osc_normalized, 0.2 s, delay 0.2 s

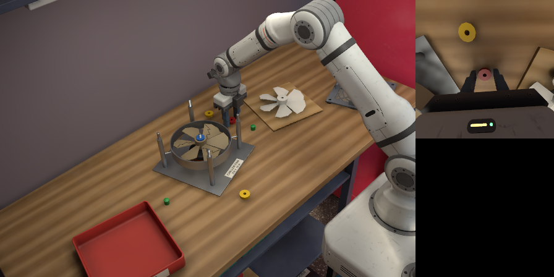R 661 35 15, 0 0 -100, 6 -100 0, 39. Camera -188 773 941, 60 -44 -66, -66 -75 -9

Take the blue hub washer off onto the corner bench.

[0.001, 0.000, 0.134, 0.000, 0.000, 0.059, 0.35]
